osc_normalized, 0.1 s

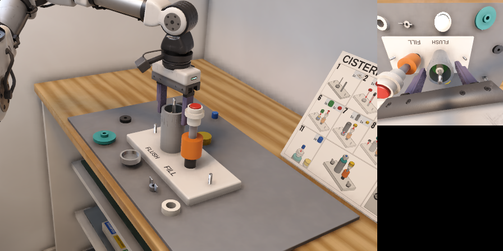R 656 12 127, 0 0 -100, -22 98 0, 70. Base. Camera 161 -782 595, 50 73 -47, 84 -53 7

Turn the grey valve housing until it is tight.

[0.000, 0.000, 0.000, 0.000, 0.000, 0.000, 0.03, 0.000, 0.000, 0.000]
